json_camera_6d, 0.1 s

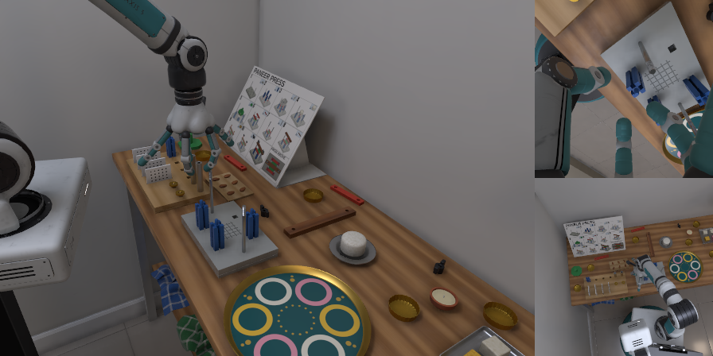R -171 -36 904, -2 87 49, 51 43 -74, 51, tips 0 -34 146, 112 -36 130, 19 27 146, -19 27 147, -111 -36 131. Base. Camera 1416, 3 -87 -49
{"arm": {"position": [-0.171, -0.036, 0.904], "rotation": [0.859, -0.236, 0.454, 0.511, 0.432, -0.743], "gripper": 0.051, "thumb": [0.000, -0.034, 0.146], "index": [0.112, -0.036, 0.130], "middle": [0.019, 0.027, 0.146], "ring": [-0.019, 0.027, 0.147], "little": [-0.111, -0.036, 0.131]}, "base": [0.000, 0.000, 0.000]}

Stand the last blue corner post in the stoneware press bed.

{"arm": {"position": [-0.194, -0.073, 0.951], "rotation": [0.859, -0.230, 0.457, 0.511, 0.435, -0.742], "gripper": 0.051, "thumb": [0.000, -0.035, 0.146], "index": [0.112, -0.036, 0.129], "middle": [0.020, 0.027, 0.146], "ring": [-0.020, 0.027, 0.147], "little": [-0.113, -0.036, 0.129]}, "base": [0.000, 0.000, 0.000]}
